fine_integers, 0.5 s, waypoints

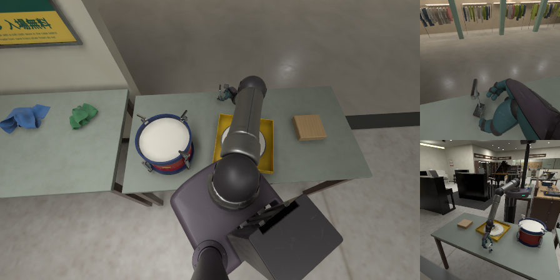R 621 -395 57, 52 33 -79, 52 -85 -2, 50, tips 15 14 125, 24 79 125, 6 80 125, -9 41 66, -21 39 59. Base. Head -33 63. Camera -4 117 1020, 37 -24 -90, -54 -84 0
62087,-39511,5748,-26989,-7456,-9198,5044,1525,1396,12453,2357,7891,12532,589,7991,12535,-948,4063,6563,-2139,3910,5935,0,0,0,-5719,11073

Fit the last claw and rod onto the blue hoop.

64390,-38118,2197,-27038,-7453,-9201,3891,1525,1994,12457,2356,7276,12535,588,7362,12536,-949,4062,6571,-2117,3929,5911,3,1,0,-5715,11072
